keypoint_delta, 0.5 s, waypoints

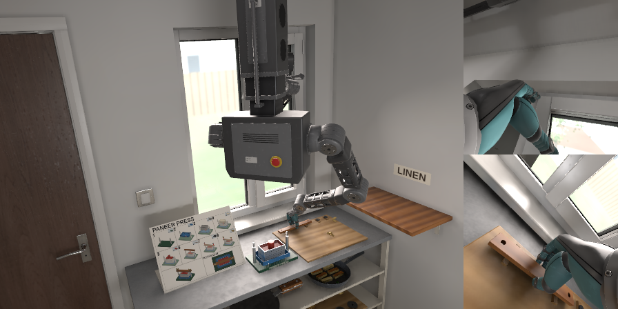R 305 949 1666, 19 98 8, -42 0 91, 22, tips 15 28 124, 25 64 126, 6 65 125, -10 40 59. L 219 12 1747, -11 -13 98, 48 86 17, 96, tips 15 12 123, 21 -106 124, 4 -106 125, -13 -107 122. Base. Camera 982, -2 28 96, 100 7 0

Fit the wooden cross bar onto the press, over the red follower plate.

R451468476493500514505500488t503528490i497485495m499488495r500501497 L500500500 B500500500
